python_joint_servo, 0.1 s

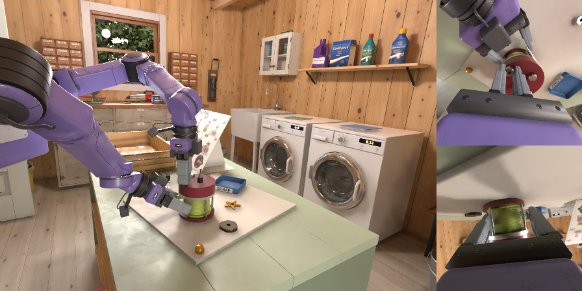R joints 100 -14 50 89 10 53 -76, 492 203 51, 66 49 -56, -60 80 0, 80. L joints 116 41 55 102 83 83 -160, 509 191 134, 0 0 -100, 13 99 0, 18. Torso joints 684. Base. Camera 651 -466 394, -7 97 -23, 100 8 4
right.servo_j([1.742, -0.244, 0.865, 1.556, 0.171, 0.921, -1.333])
right.gripper.move(0.080)
left.servo_j([2.031, 0.723, 0.956, 1.772, 1.440, 1.454, -2.798])
left.gripper.move(0.018)
torso.move(0.684)
base.move(0.000, 0.000, 0.000)

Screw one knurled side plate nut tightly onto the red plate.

right.servo_j([1.742, -0.244, 0.865, 1.556, 0.171, 0.919, -1.334])
right.gripper.move(0.070)
left.servo_j([2.031, 0.722, 0.957, 1.772, 1.441, 1.454, -2.805])
left.gripper.move(0.029)
